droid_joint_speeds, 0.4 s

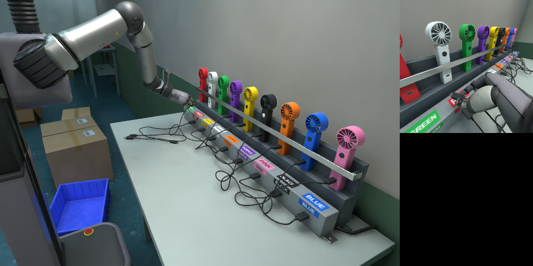R joints 120 -6 29 98 61 61 24, 588 -19 916, 69 26 -68, 35 -94 0, 2, tips 13 28 105, 13 49 106, 6 37 55, -8 36 48. Torso joints 776. Base. Camera 107 -941 1269, 45 78 -43, 87 -49 1

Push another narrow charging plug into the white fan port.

[-0.32, -0.15, 0.08, -0.86, 0.63, 0.38, -0.38, 0.99, 0.000, -0.008, 0.004, -0.001, 0.010, 0.003, 0.000, 0.000, 0.003, 0.000, 0.000, 0.003, 0.000, 0.000, 0.000, 0.000]
